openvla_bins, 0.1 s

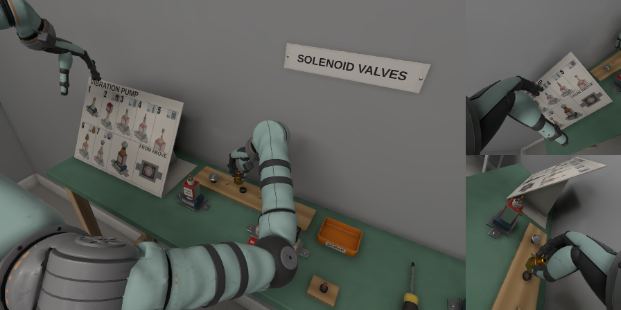R 18 60 825, -1 81 59, -67 -44 60, 16, tips 13 25 104, 20 54 105, 4 54 105. L -356 -169 657, -1 82 58, -34 54 -77, 81, tips 13 10 103, 18 -89 104, 3 -90 105. Base. Camera 617, 1 -81 -58

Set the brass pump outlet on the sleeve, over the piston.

120 126 125 128 116 120 5 128 128 128 128 128 128 128 128 128 128 128 128 128 128 128 255 128 128 128 128 128 128 128 128 128 128 128 128
